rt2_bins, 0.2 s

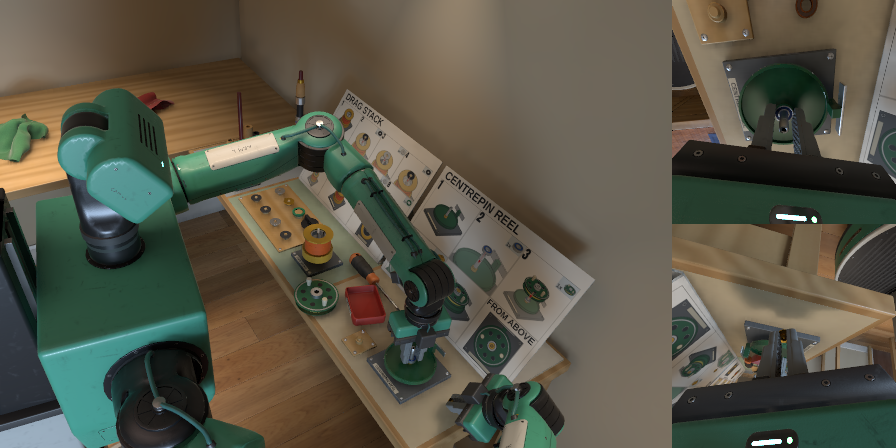R 576 -223 49, -9 64 -77, -86 -44 -27, 8. L 552 -95 49, 1 0 -100, 99 -14 1, 21. Base. Camera 85 -654 949, 34 70 -63, 92 -39 6

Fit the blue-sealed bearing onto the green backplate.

0 128 128 128 128 128 128 255 128 128 128 128 128 128 180 128 128 128
